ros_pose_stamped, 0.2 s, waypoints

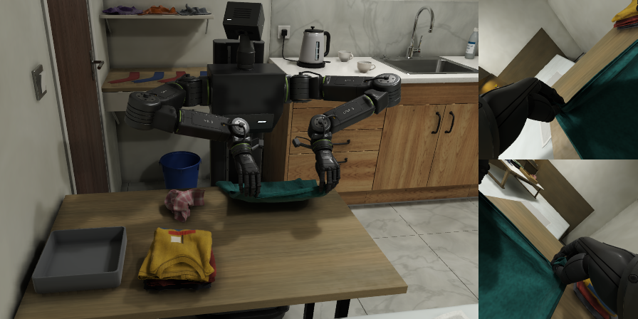R 475 -47 866, 25 3 -97, 96 13 25, 0, tips 14 43 100, 20 50 105, 3 47 104, -10 43 103, -23 45 92. L 474 174 865, 25 -1 -97, -97 5 -25, 0, tips 10 -47 99, 20 -44 104, 3 -52 107, -10 -42 102, -23 -44 92. Base. Camera 1562 -291 1489, -89 16 -42, 17 99 2
right_pose: {position: {x: 0.4748, y: -0.0467, z: 0.8656}, orientation: {x: 0.652, y: 0.747, z: 0.096, w: 0.085}}
right_gripper: {position: 0.0000}
right_thumb: {thumb_x: 0.0140, thumb_y: 0.0429, thumb_z: 0.0997}
right_index: {index_x: 0.0204, index_y: 0.0502, index_z: 0.1053}
right_middle: {middle_x: 0.0035, middle_y: 0.0465, middle_z: 0.1042}
right_ring: {ring_x: -0.0104, ring_y: 0.0435, ring_z: 0.1025}
right_little: {little_x: -0.0234, little_y: 0.0453, little_z: 0.0922}
left_pose: {position: {x: 0.4743, y: 0.1741, z: 0.8655}, orientation: {x: -0.682, y: 0.721, z: -0.090, w: 0.085}}
left_gripper: {position: 0.0000}
left_thumb: {thumb_x: 0.0097, thumb_y: -0.0467, thumb_z: 0.0992}
left_index: {index_x: 0.0201, index_y: -0.0442, index_z: 0.1045}
left_middle: {middle_x: 0.0035, middle_y: -0.0522, middle_z: 0.1073}
left_ring: {ring_x: -0.0105, ring_y: -0.0421, ring_z: 0.1024}
left_little: {little_x: -0.0231, little_y: -0.0435, little_z: 0.0917}
base: {forward: 0.0000, left: 0.0000, turn_left: 0.000}

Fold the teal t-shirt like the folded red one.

right_pose: {position: {x: 0.4968, y: -0.0468, z: 0.8563}, orientation: {x: 0.661, y: 0.743, z: 0.083, w: 0.073}}
right_thumb: {thumb_x: 0.0167, thumb_y: 0.0589, thumb_z: 0.0898}
right_index: {index_x: 0.0168, index_y: 0.0324, index_z: 0.0974}
right_middle: {middle_x: 0.0039, middle_y: 0.0406, middle_z: 0.1011}
right_ring: {ring_x: -0.0104, ring_y: 0.0434, ring_z: 0.1025}
right_little: {little_x: -0.0233, little_y: 0.0461, little_z: 0.0922}
left_pose: {position: {x: 0.4960, y: 0.1747, z: 0.8566}, orientation: {x: -0.685, y: 0.721, z: -0.078, w: 0.072}}
left_gripper: {position: 0.0005}
left_thumb: {thumb_x: 0.0162, thumb_y: -0.0632, thumb_z: 0.0883}
left_index: {index_x: 0.0164, index_y: -0.0307, index_z: 0.0978}
left_middle: {middle_x: 0.0042, middle_y: -0.0378, middle_z: 0.1010}
left_ring: {ring_x: -0.0105, ring_y: -0.0420, ring_z: 0.1024}
base: {forward: 0.0002, left: 0.0000, turn_left: 0.000}
